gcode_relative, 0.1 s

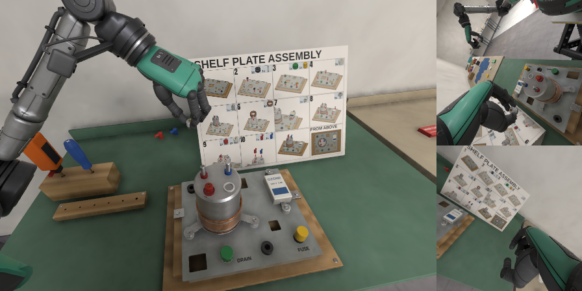R 427 -332 336, 0 0 -100, 94 34 0, 10, tips 18 29 107, 17 65 108, 6 44 74, -10 40 66, -22 39 59. L 430 175 287, 25 -2 -97, 7 100 0, 8, tips 15 -33 124, 24 -56 125, 7 -56 125, -10 -43 56, -22 -42 51. Base. Head 16 34. Camera 143 24 494, 71 23 -66, 27 -96 -4

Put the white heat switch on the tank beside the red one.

T1 G91 G1 X0.0 Y0.0 Z0.0 A0.0 B0.0 C0.0 S10.5
T2 G91 G1 X0.0 Y0.0 Z0.0 A0.0 B0.0 C0.0 S0.0
